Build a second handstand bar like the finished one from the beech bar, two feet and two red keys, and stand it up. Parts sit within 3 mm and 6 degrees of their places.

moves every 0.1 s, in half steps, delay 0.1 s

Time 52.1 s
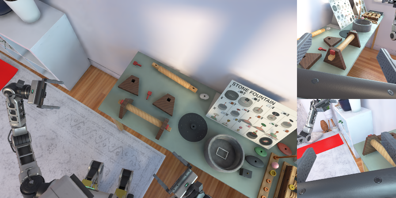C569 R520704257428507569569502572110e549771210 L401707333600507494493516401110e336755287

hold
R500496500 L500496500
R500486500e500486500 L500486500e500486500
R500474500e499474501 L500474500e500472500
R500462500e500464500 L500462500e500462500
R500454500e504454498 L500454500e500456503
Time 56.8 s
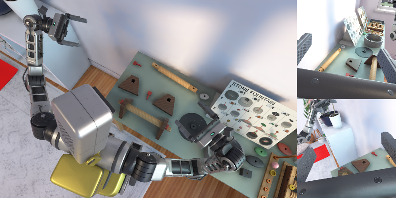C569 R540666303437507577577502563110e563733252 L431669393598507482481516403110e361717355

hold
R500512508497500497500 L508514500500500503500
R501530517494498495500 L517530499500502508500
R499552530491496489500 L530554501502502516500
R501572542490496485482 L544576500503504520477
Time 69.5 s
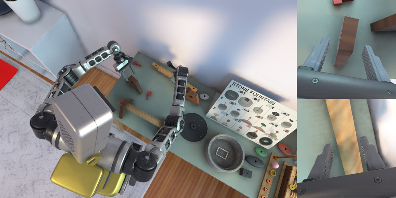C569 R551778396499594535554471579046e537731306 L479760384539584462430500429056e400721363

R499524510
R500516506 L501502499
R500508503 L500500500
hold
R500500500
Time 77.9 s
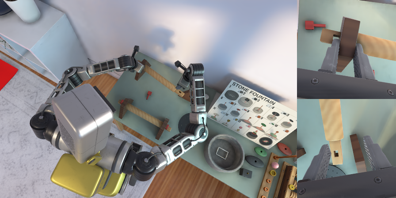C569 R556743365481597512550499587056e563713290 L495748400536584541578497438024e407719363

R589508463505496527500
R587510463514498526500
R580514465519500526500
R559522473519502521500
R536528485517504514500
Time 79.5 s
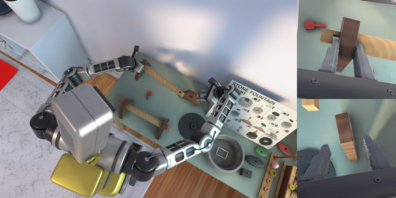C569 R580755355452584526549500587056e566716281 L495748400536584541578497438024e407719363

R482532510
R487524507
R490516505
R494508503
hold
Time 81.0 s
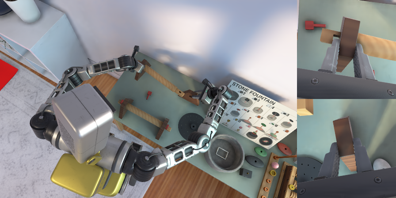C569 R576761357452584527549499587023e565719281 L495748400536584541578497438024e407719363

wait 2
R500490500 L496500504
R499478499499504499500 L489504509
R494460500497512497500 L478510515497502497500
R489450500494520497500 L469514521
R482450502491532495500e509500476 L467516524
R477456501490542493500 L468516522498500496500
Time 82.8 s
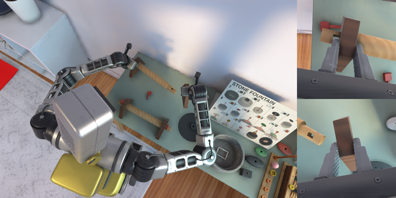C569 R560745356505591541600497493023e569720267 L485754407537584540578495437024e397722363

R474518492510554498500
R474522489513552498500e485532505
R476526491514548497500
R479526491514542497500
R484520493510530498500
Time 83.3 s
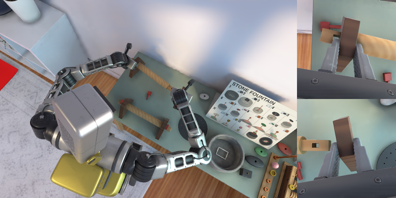C569 R554751354528586543585498447023e565728268 L485754407538584540578495437024e397722363

R491514495506518500500
R494508497504508501500
hold
R501498499500502500500
hold
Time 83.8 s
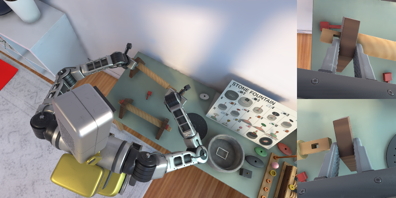C569 R552754353533584543578501437023e564730268 L485754407538584540578495437024e397722363

R499498499
hold
R499500501
R497500503499500499500
R493500504
R492498506
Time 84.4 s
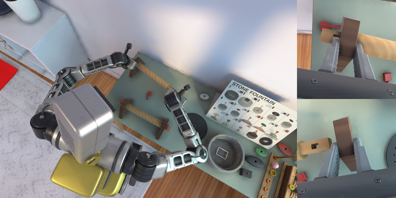C569 R551754353534584542577500437023e563730269 L485754407537584540578495437024e397722363

R492498506
R492500506
R492500506
R490498507
R490498507
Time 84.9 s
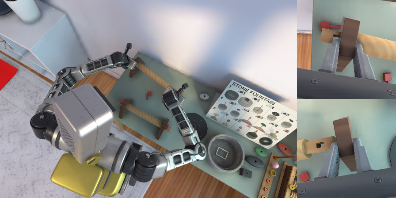C569 R549754355534584542577500437023e562731272 L485754407537584540578495437024e397722363

R492498506
R492498506
R492498506e502490510
R490498507e505486510 L504498496
R492498506e503490508 L507498493
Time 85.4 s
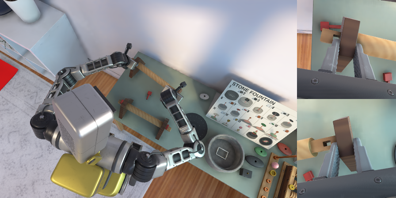C569 R547754357534584541577500437023e562730275 L485754407537584540578495437024e397722363

R490500505e499496510 L508498491
R490498505 L508496491
R490498507 L510496493
R492498509 L510496493
R492498506 L507498493
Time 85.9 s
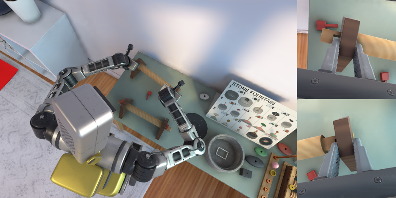C569 R544754359534584542577500437023e561730278 L488754405538584540578495437024e399722363

R492498506e502490510 L507498493
R492498506e505486510 L508498491
R492498506e503488508 L508496491
R490500505 L508496491
R492498506 L508496494
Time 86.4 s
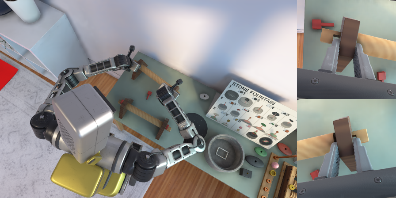C569 R542754361534584542577500437023e561728280 L490754403537584540578495437024e401722363

L504498496
R494498503501498501500 L505498494
hold
hold
R500500497 L510502490500504497500
R504506493 L515508484
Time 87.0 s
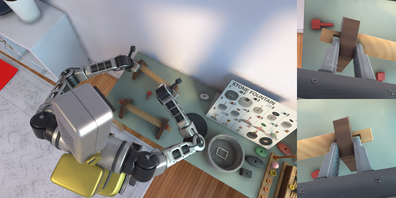C569 R542755361535584541577499436023e561728280 L490754403537584540578496438024e402722363

R508514491503498500500 L516518483500502500500
R507522493 L515524484501502501500
R504522496 L511524488
R499518499 L505522491500504500500
R496512502 L503516494
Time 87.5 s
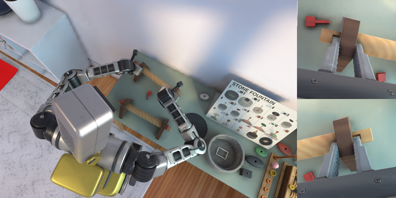C569 R544760359535584541577499437023e562729276 L493760401536584541577498437024e404724361

R496506502 L503508494
L504502496
R496500502501498501528 L504502496499502499528
hold
R499500501 L500502497
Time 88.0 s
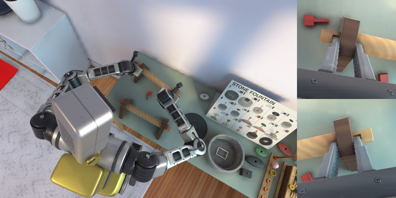C569 R544761359535584542578499437052e562729276 L493761400536584541577498436040e404725361

L499502499500500500500
R500500500
hold
hold
hold
R498492496 L496492496
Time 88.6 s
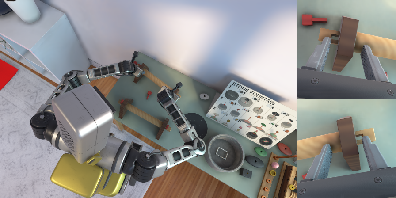C569 R544761359534584542578500437051e562729276 L493762400536584541577498436052e404725361

R493482490 L490480490
R485466486501500501500 L480462484
R480454484503498503500 L470450480
R471442481504492507500 L456446480499502499500
R463434484505486513500 L444446483
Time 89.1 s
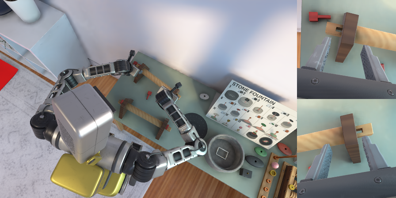C569 R539751355530584545580504440051e563727275 L486751396537584541576498436052e397722363

R457432487505480515500 L436448486499504499500
R453432486506476520500 L432452491499504499500
R450434480508472518500 L429452491500504497500
R450438475508470515500 L429452491498504496500
R452444472507470513500 L428454492497504497500
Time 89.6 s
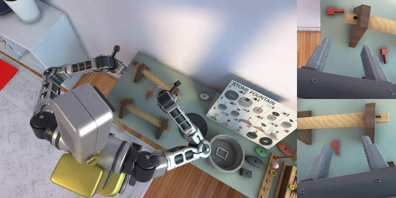C569 R526732350505584555590520461051e566722274 L467737392541583539574495433052e378718362

R458456472506474508500 L430454492499504499500
R471472475503482506500 L436456492499504499500
R483484484502488504500 L442462495499504499500
R493492493 L457472496499502499500
L473482497
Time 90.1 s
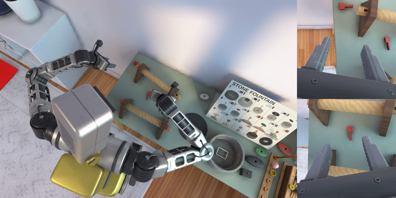C569 R519725344492582557594526476051e567720272 L451726390544582537572493431052e363712358

hold
hold
hold
R500496500 L500496500
R500482500e500480500 L500482500e499484499
R500466500e501462499 L500466500e499466499
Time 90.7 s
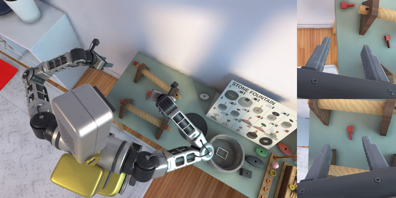C569 R519724345492582557594526476051e567718273 L449724390543582537572493431052e362710358

R500454500e501456501 L500454500e500458500
R500450500e500456506 L500450500e501458501
R500454500e499456504 L500452500e501458501
R500462500e500460500 L500460500e499460499
R500474500e501466493 L500474500e496464496
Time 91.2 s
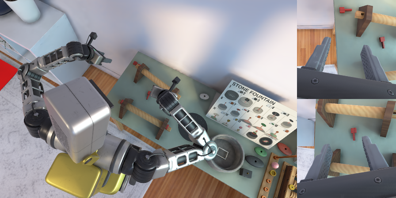C569 R519711345492582557594526476051e567706273 L449711390544582537572493431052e362698358

R500488500 L500490500
hold
hold
hold
hold
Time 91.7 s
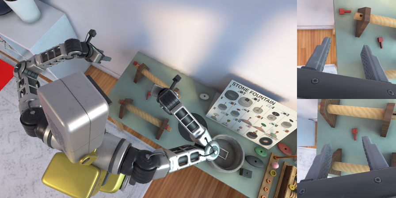C569 R519709345492582557594526476051e568703272 L449709390543582537572493431052e362696358

R499510510496500502500
R499522521493502504500
R500536535489504506500
R497552547482504508500
R494564553479504508500
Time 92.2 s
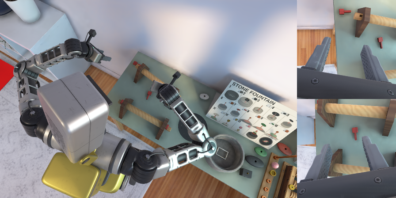C569 R518717352489586549592528471051e564707278 L449709390543582537572493431052e362696358

R493570551479504505500
R490576546477502503500
R487580540477502501500
R484582534477502498500
R484584529476502496500
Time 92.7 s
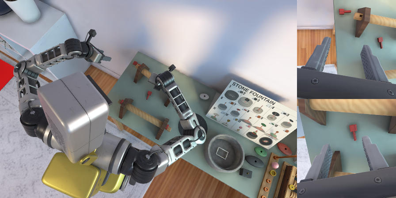C569 R515738364488595529590522463051e555712290 L449709390543582537572493431052e362696358

R482586522476500494500
R481588518477498492500
R482588513477498489500
R485590508477498489500
R486582503481498491500
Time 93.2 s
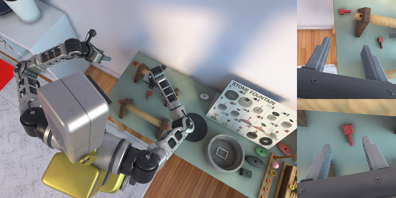C569 R510763369496600506592506461051e543717301 L449709390543582537572493431052e362696358

R490570502488498492500
R494548500496500496500
R499528499499500499500
R500512500
R500504500
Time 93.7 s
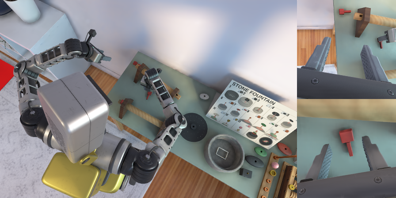C569 R509775369500600500592500462051e538719303 L449709390544582537572493431052e362696358

R500500500
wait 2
R500504500
R500510500
R501520499500502500500
R501530499
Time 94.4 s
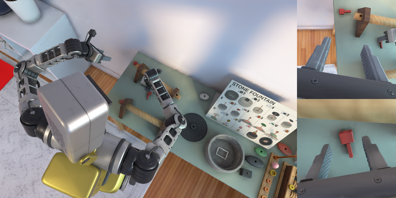C569 R509777369500600500592500461051e538720303 L449709390544582537572493431052e362696358

R500536500
R500534500
R500526500
R500518500
hold
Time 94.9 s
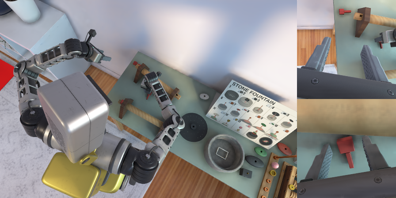C569 R509785369500600500592500461051e536722302 L449709390543582537572493431052e362696358

R500502500
R500500500500500500460
R500500500500500500460
R500500500500500500460
R500500500500500500475
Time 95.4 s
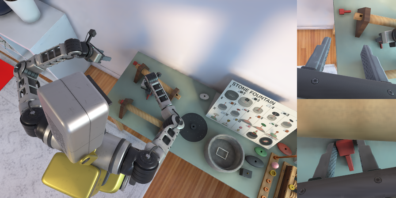C569 R509786369500600500592500461025e536722302 L449709390544582537572493431052e362696358

hold
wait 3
R500488500
R501472501501498501500
R508450500507492507500
R514430497513486512500
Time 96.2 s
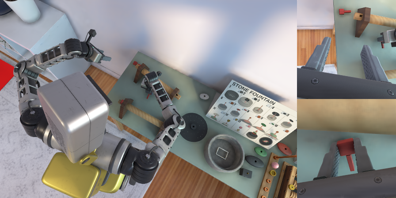C569 R510780369498600503593503463025e539721301 L449709390544582537572493431052e362696358

R521420498519478518500e551488460
R527418498523472525500
R531424493529468527500
R534430493533466526500
R534436493536468523500
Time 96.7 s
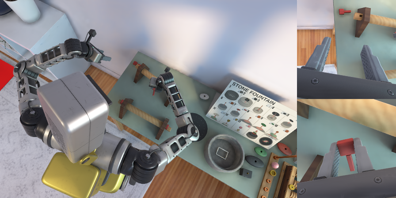C569 R518758367473593523595529493025e554717287 L449709390544582537572493431052e362696358

R534440493539470523500
R535448492539470523500
R537454490540472521500
R539460490543474519500
R542466487546476516500
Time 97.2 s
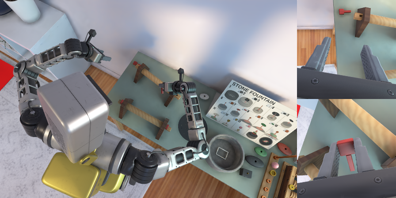C569 R528744365446572544584543533025e562716270 L449709390544582537572493431052e362696358

R543474486547478514500
R545480485547478514500
R546488483548482513500
R548494482550484511500
R550502479550486511500
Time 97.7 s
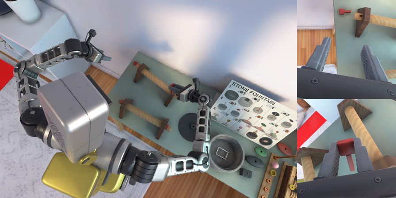C569 R541739360429539559570530565025e561721259 L449709390544582537572493431052e362696358

R552510477553488511500
R552520477551492510500
R547528479547494509500
R529536489536496506500
R511536500524498504500
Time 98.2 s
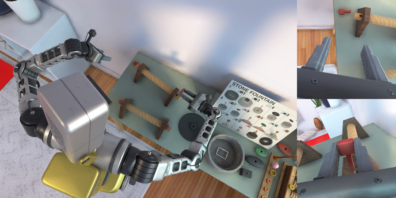C569 R554745355423504563563504577025e553729263 L449709390544582537572493431052e362696358

R497528506513500501500
R492518509
R493510504500500500500
hold
hold
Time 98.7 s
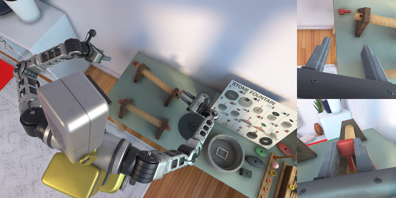C569 R553749356423500563563500577025e551730267 L449709390544582537572493431052e362696358

hold
R499500501
R497500503
R496500504
R493500504
R492500506
R492502506
